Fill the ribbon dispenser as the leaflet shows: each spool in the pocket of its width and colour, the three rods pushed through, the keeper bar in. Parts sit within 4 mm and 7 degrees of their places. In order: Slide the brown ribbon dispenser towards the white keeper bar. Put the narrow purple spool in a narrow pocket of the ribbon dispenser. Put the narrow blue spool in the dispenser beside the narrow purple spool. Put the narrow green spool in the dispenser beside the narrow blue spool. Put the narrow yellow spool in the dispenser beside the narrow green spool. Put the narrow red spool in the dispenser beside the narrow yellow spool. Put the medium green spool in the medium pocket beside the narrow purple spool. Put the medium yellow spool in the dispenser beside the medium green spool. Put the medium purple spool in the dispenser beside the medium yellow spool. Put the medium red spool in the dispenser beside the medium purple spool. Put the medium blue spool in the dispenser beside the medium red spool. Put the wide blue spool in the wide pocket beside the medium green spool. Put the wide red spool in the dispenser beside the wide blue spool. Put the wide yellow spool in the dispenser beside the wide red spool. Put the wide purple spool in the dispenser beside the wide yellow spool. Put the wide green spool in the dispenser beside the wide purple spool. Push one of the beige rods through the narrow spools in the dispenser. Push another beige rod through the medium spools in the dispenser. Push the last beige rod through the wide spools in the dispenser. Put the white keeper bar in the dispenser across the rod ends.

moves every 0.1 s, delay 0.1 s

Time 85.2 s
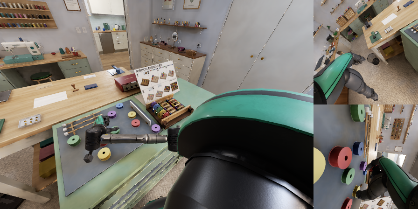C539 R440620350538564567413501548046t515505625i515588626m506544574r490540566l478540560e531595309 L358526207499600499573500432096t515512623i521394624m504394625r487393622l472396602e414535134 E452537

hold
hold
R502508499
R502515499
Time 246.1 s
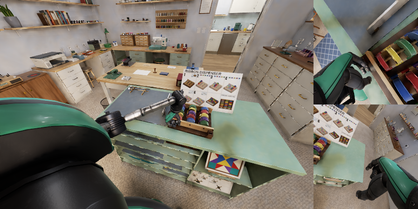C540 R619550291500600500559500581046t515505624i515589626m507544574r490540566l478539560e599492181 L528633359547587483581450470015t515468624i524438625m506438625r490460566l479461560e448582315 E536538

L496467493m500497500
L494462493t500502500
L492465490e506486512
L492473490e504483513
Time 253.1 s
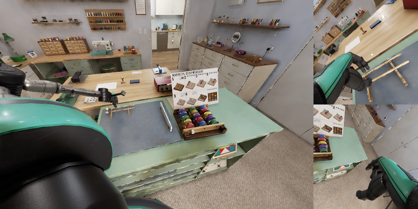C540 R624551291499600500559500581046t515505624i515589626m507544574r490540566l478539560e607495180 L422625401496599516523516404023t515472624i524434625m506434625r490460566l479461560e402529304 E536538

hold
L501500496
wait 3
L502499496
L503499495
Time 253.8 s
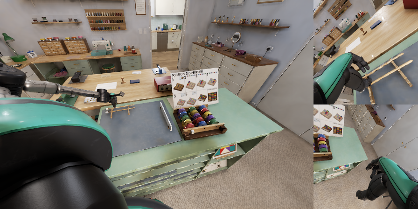C540 R624551291499600500559500581046t515505624i515589626m507544574r490540566l478539560e607495180 L421625402496599516523517404023t515472624i524434625m506434625r490460566l479461560e402529304 E536538

hold
L501499496
hold
hold
L499507496
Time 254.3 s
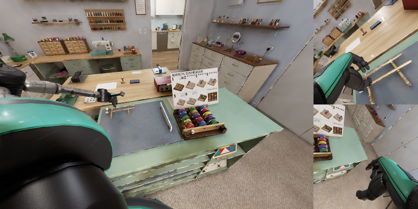C540 R624551291499600500559500581046t515505624i515589626m507544574r490540566l478539560e607495180 L422625402496599516523517404023t515472624i524434625m506434625r490460566l479461560e402529304 E536538

L498516496
L498523495501500501500
L498524495
L499522495
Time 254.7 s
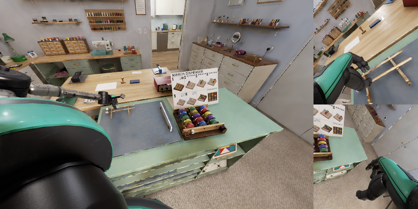C540 R624551291499600500559500581046t515505624i515589626m507544574r490540566l478539560e607495180 L421632402496598517523517404023t515472624i524434625m506434625r490460566l479461560e403535305 E536538

L499517495
L500513495
L500510495
L500506496
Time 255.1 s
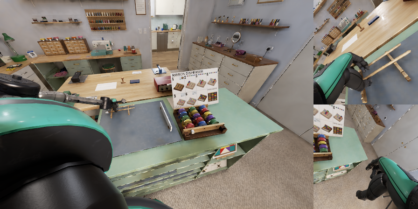C540 R624551291499600500559500581046t515505624i515589626m507544574r490540566l478539560e607495180 L421639402496598517523518404023t515472624i524434625m506434625r490460566l479461560e404540306 E536538

hold
L500500496
hold
Lt500498500i500503500m500502500
Lt500495500i500505500m500504500
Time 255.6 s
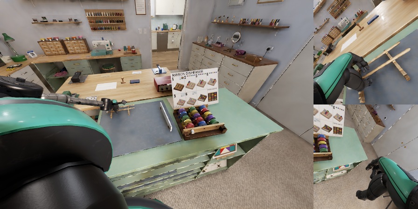C540 R624551291499600500559500581046t515505624i515589626m507544574r490540566l478539560e607495180 L421640402496598517523518404023t515472624i524434625m506434625r490460566l479461560e404541306 E536538

Li500505500m500504500
Lt500496500i500505500m500504500
Lt500496500i500505500m500504500
Li500505500m500504500
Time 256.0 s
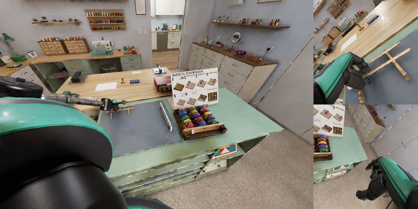C540 R624551291499600500559500581046t515505624i515589626m507544574r490540566l478539560e607495180 L421640402496598517523518404012t515467624i524441626m506439625r490460566l479461560e404541306 E536538

Lt500496500i500506500m500505500
Lt500496500i500506500m500505500
Lt500501500i500506500m500505500
Li500501499m500505500
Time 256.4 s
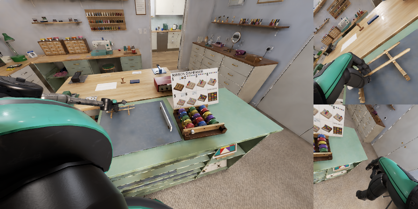C540 R624551291499600500559500581046t515505624i515589626m507544574r490540566l478539560e607495180 L421640402496598517523518404005t515465625i524445627m506445625r490460566l479461560e404541306 E536538

L500500495t500495498i499504498m500501499r500500499
Lt500492498r500500497l500500498
hold
Lt501494499r500500497l500500497
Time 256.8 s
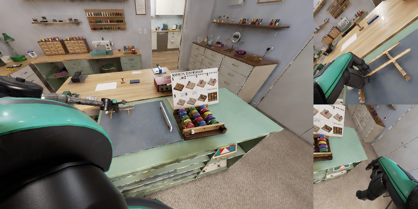C540 R624551291499600500559500581046t515505624i515589626m507544574r490540566l478539560e607495180 L421640402496598517523518404005t515465624i524446626m506445625r491460564l479461558e404541306 E536538

Lr500499498
Lm500502499r499499498l500499498
hold
L500498496
L500490496
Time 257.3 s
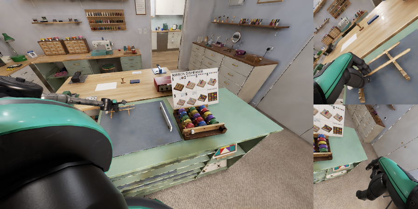C540 R624551291499600500559500581046t515505624i515589626m507544574r490540566l478539560e607495180 L421640402496598517523518404005t515465625i524446626m506445625r490459562l479460556e404540306 E536538

L501480495
L509469490498498498500
L521465483496495496500
L536473475494492494500
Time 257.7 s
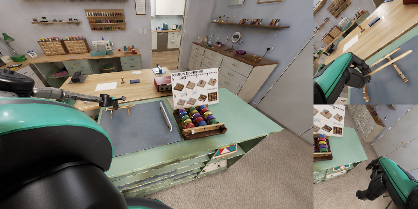C540 R624551291499600500559500581046t515505624i515589626m507544574r490540566l478539560e607495180 L425629399498599515527515405005t515465625i524446626m506445625r490459562l478460556e402531304 E536538

L548485468491490491500
L554491465489489490500
L556492465489489490500
L556494464488488490500
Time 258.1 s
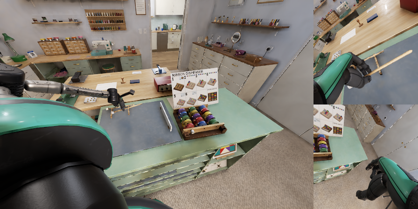C540 R624551291499600500559501581046t515505624i515589626m507544574r490540566l478539560e607495180 L446624386509600502542498409005t515465625i524446626m506445625r490459562l478460556e402530304 E536538

L556494463488488490500
L556495463488489490500
L556496463489489490500
L556497463489488489500
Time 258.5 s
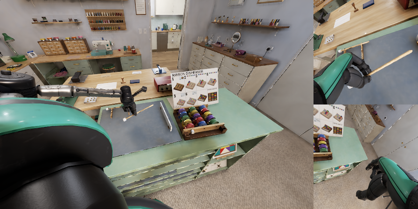C540 R624551291499600500559500581046t515505624i515589626m507544574r490540566l478539560e607495180 L469621371524596489555477420005t515465625i524446626m506445625r490459562l478460556e405540307 E536538

L556497463489488489500
L555498464489488490500e520536512
L555499464489489490500e523534512
L555500464489489490500e525532511
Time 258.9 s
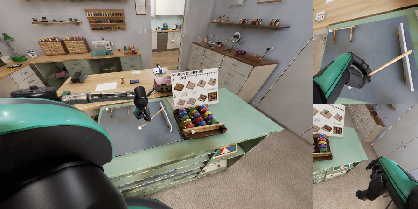C540 R624551291499600500559500581046t515505624i515589626m507544574r490540566l478539560e607495180 L492620356541589481563457435005t515465625i524446626m506445625r490459562l478460556e412554312 E536538

L555501463489489490500
L555501463489489490500
L554502463489488490500
L554502463489488490500
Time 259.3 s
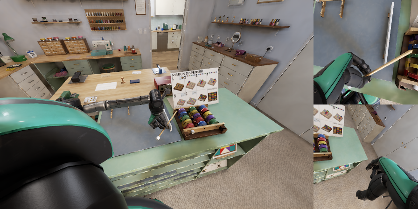C540 R624550291500600500559500581046t515505624i515589626m507544574r490540566l478539560e607495180 L516620341557579476565439455005t515465625i524446626m506445625r490459562l478460556e425568315 E536538

L553502464489489491500
L547502468491491492500
L539502473492492493500e518513498
L528502479494494494500
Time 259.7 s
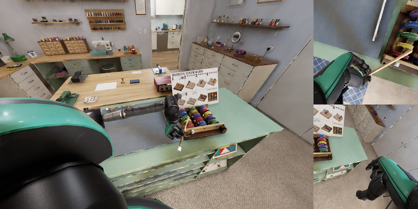C540 R624551291499600500559500581046t515505624i515589626m507544574r490540566l478539560e607495180 L536620328569568475562426474005t515465625i524446626m506445625r490459562l478460556e439579314 E536538

L518502486497496496500
L509502492499498498500
hold
hold
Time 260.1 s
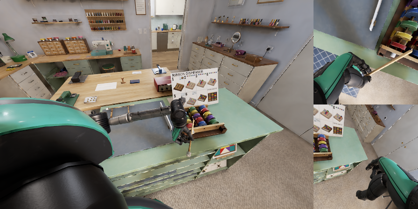C540 R624551291499600500559501581046t515505624i515589626m507544574r490540566l478539560e607495180 L541621324573564476560423478005t515465625i524446626m506445625r490459562l478460556e442581313 E536538

hold
hold
hold
L500501498
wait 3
B500498502
B502491506
L501501497 B504482513
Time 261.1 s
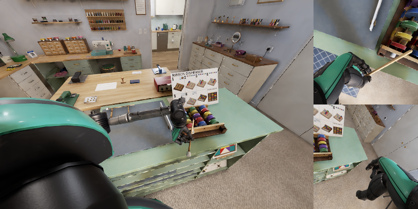C540 R624551291500600500559500581046t515505624i515589626m507544574r490540566l478539560e609495180 L541621324573564476560423478005t515465625i524446626m506445625r490459562l478460556e442581313 E536538

B506473520
L505501496500500501500 B508464527
B511455533
B512448538
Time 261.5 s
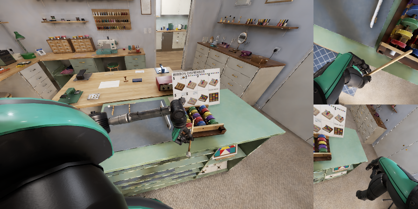C540 R624551291500600500559500581046t515505624i515589626m507544574r490540566l478539560e611495180 L541621324573564476560423478005t515465625i524446626m506445625r490459562l478460556e444581311 E536538

B514442542
B515438545
B516435548
B516433549
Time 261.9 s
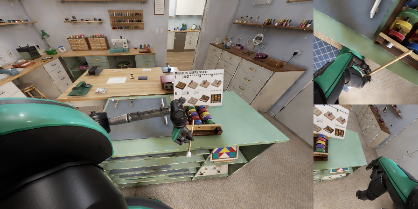C540 R624551291500600500559500581046t515505624i515589626m507544574r490540566l478539560e612495181 L541621324573564476560423478005t515465625i524446626m506445625r490459562l478460556e443581311 E536538

B517432550
B517432549
B515436547
L485500502 B514441544
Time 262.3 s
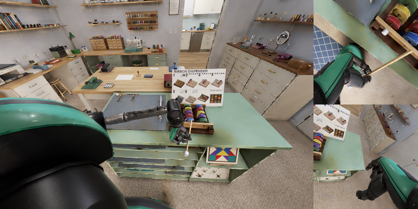C540 R618552292498600500559501581046t515505624i515589626m507544574r490540566l478539560e598492183 L533621325572565476562424478005t515465625i524446626m506445625r490459562l478460556e428579313 E536538

B512447540
B511452535
B509459529
B508467523
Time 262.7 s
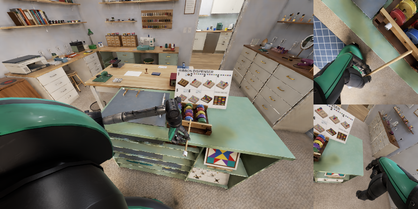C540 R618550292500600500559500581046t515505624i515589626m507544574r490540566l478539560e601492182 L534620325573564476561423478005t515465625i524446626m506445625r490459562l478460556e431579312 E536538

B505476516
B503487509
hold
hold
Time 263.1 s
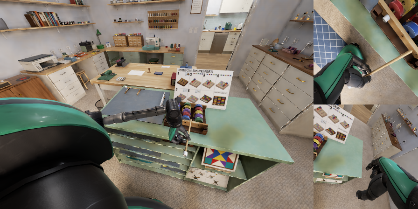C540 R618551292499600500559500581046t515505624i515589626m507544574r490540566l478539560e598492182 L534620325572565476561424478005t515465625i524446626m506445625r490459562l478460556e429579314 E536538

hold
hold
hold
hold
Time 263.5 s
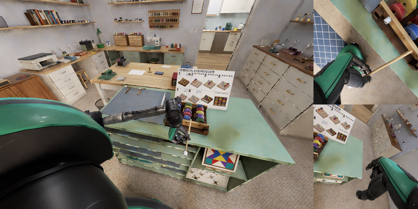C540 R618550292500600500559500581046t515505624i515589626m507544574r490540566l478539560e599492181 L534620325573564476561424478005t515465625i524446626m506445625r490459562l478460556e430579314 E536538

R498500497
hold
hold
hold
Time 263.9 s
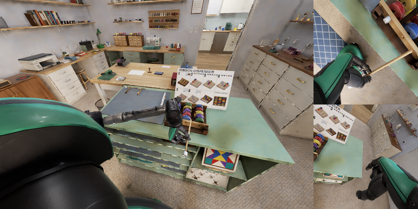C540 R618550292500600500559500581046t515505624i515589626m507544574r490540566l478539560e599492181 L534620325573564476561423478005t515465625i524446626m506445625r490459562l478460556e430579314 E536538

R499501497 L496505501500499500500
L493510503
L491512505500498500500
L492510505
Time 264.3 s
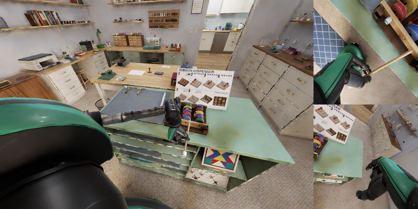C540 R618550292499600500559500581046t515505624i515589626m507544574r490540566l478539560e598492181 L533623326573565476561424479005t515465625i524446626m506445625r490459562l478460556e428579313 E536538

L494507503
L497503500
R500501497
hold
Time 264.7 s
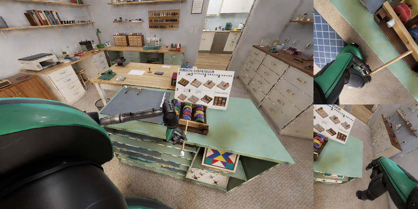C540 R618550292500600500559500581046t515505624i515589626m507544574r490540566l478539560e599492181 L531625327573564477561423480005t515465625i524446626m506445625r490459562l478460556e427578313 E536538

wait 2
L498500500
hold
L498501500
hold
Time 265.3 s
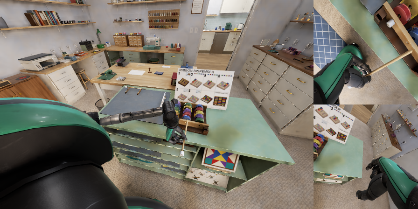C540 R618550292500600500559500581046t515505624i515589626m507544574r490540566l478539560e599492181 L531625328573564477561424480005t515465625i524446626m506445625r490459562l478460556e427578313 E536538

L498501499
hold
L498505499499499500500
L498514499498498500500
L499522499498498500500
L499527500498498501500
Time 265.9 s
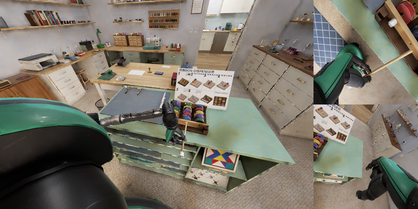C540 R618550292500600500559500581046t515505624i515589626m507544574r490540566l478539560e599492181 L531630328573564477562423482005t515465625i524446626m506445625r490459562l478460556e427580312 E536538

L499523502498498501500
L500514506
L501506507500499500500
hold
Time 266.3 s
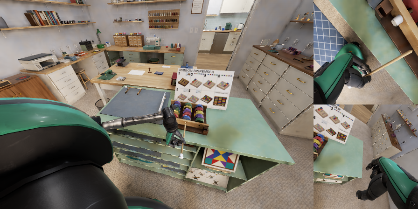C540 R618550292500600500559500581046t515505624i515589626m507544574r490540566l478539560e599492181 L532636330573564477563423485005t515465625i524446626m506445625r490459562l478460556e429582311 E536538

hold
hold
L498502499498500501500
L498505498495500502500
L499508498495500501500
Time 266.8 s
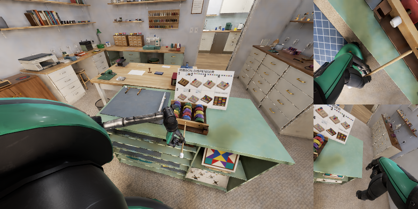C540 R618550292500600500559500581046t515505624i515589626m507544574r490540566l478539560e599492181 L532637330572564476563424487005t515465625i524446626m506445625r490459562l478460556e430582311 E536538

L499510498496500501500
L498509498
L498507499
L498505499
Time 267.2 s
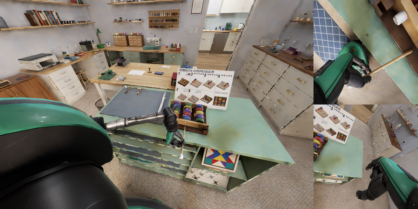C540 R618550292500600500559500581046t515505624i515589626m507544574r490540566l478539560e599492181 L532640329572564472564424491005t515465625i524446626m506445625r490459562l478460556e431583310 E536538

hold
hold
hold
L499495500502499499500
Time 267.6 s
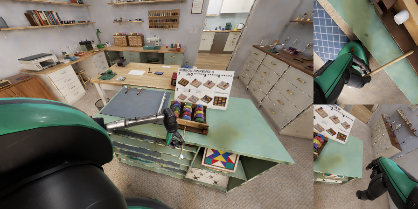C540 R618550292500600500559500581046t515505624i515589626m507544574r490540566l478539560e599492181 L532641329572564472564424491005t515465625i524446626m506445625r490459562l478460556e431583310 E536538

L499490500504499499500
L499489500504499499500
L499491501504499499500
L499494500
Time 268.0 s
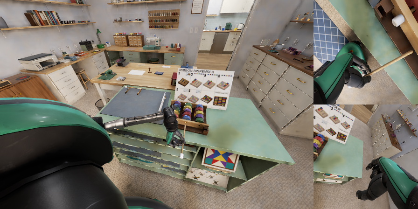C540 R618550292500600500559500581046t515505624i515589626m507544574r490540566l478539560e599492181 L532637330573564477563424487005t515465625i524446626m506445625r490459562l478460556e430582311 E536538

hold
hold
hold
L499501502
L500501505500501500500
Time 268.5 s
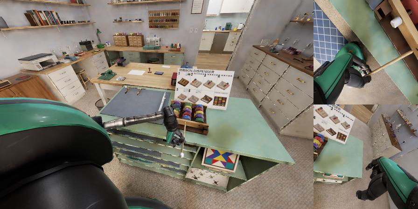C540 R618550292500600500559500581046t515505624i515589626m507544574r490540566l478539560e599492181 L532636331573564477563424487005t515465625i524446626m506445625r490459562l478460556e430582311 E536538

L501501506
L501501506
L501501506
L500500506
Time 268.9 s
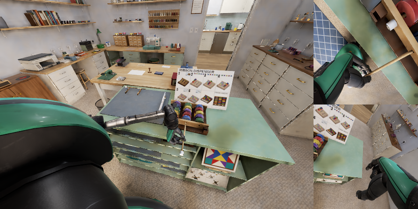C540 R618550292500600500559500581046t515505624i515589626m507544574r490540566l478539560e599492181 L533636334573564476563424487005t515465625i524446626m506445625r490459562l478460556e431582311 E536538

hold
L499500501
hold
L499501499
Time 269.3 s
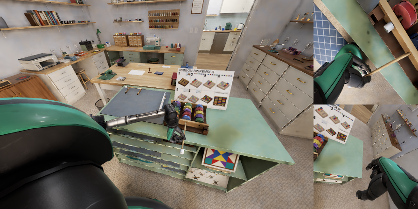C540 R618550292500600500559500581046t515505624i515589626m507544574r490540566l478539560e599492181 L533636335573564476563424487005t515465625i524446626m506445625r490459562l478460556e432582312 E536538

hold
hold
L500500506
L503500513
L505500518
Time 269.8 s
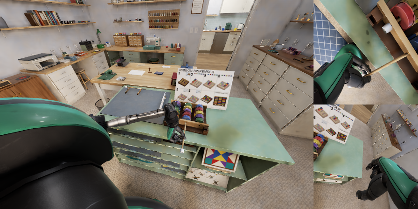C540 R618550292500600500559500581046t515505624i515589626m507544574r490540566l478539560e599492181 L534636338573564476563424487005t515465625i524446626m506445625r490459562l478460556e434582312 E536538

L505500519e527498510
L505500519
L505500520
L505500519
